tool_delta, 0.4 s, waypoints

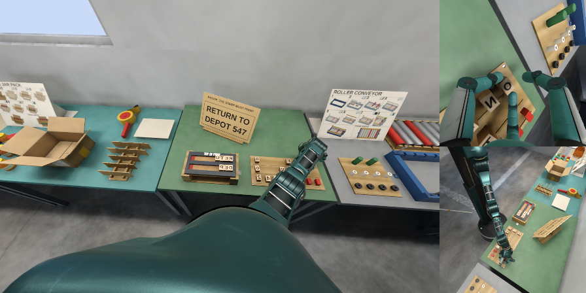R 516 691 408, 63 78 -5, 33 -32 -89, 40, tips 0 -29 153, 25 14 152, -24 14 152. Base. Camera 1554, 0 81 59, 100 0 0

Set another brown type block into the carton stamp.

R500500500500500500491t500505499i496498500m503499500 B500500500
